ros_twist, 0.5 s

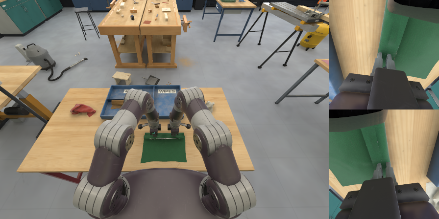R 453 -66 833, 0 0 -100, 100 1 1, 14. L 453 70 829, -1 0 -100, -100 -1 1, 14. Base. Head 0 52. Camera 19 0 1678, 61 0 -79, 0 -100 0

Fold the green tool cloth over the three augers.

right_twist: {linear: {x: -0.026, y: 0.000, z: -0.002}, angular: {x: 0.00, y: 0.00, z: 0.00}}
right_gripper: {position: 0.014}
left_twist: {linear: {x: -0.026, y: 0.000, z: -0.002}, angular: {x: 0.00, y: 0.00, z: 0.00}}
left_gripper: {position: 0.014}
cmd_vel: {linear: {x: 0.000, y: 0.000}, angular: {z: 0.000}}
head: {pan: 0.00, tilt: 0.00}
